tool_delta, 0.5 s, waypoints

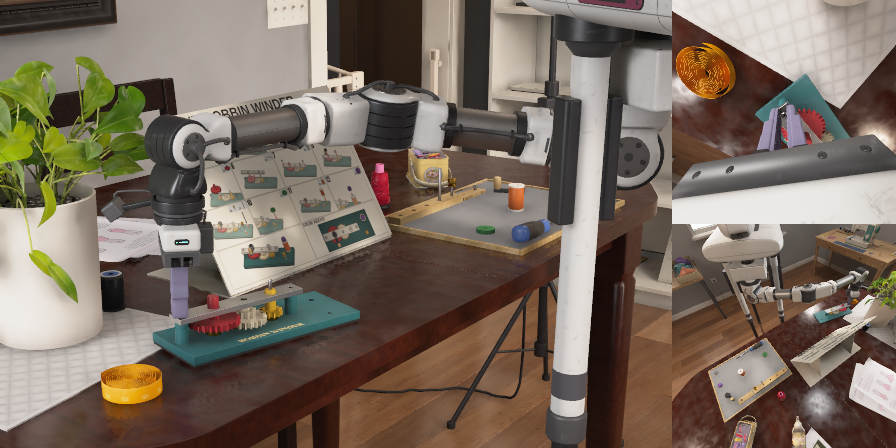R -215 513 1410, -4 100 0, -21 -1 98, 10. Base. Camera 583, 0 27 96, 100 1 0

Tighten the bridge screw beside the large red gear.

R501500500500499499515 B500500500
